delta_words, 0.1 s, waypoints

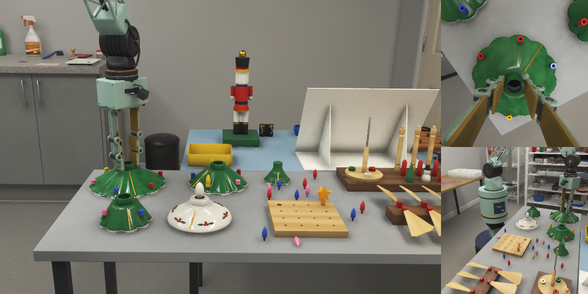R -269 435 1240, 0 100 0, -62 0 -79, 44. Base. Camera 513, 0 30 95, 100 -1 0

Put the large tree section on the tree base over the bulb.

R up 20 ccw 1 close 9 B500500500
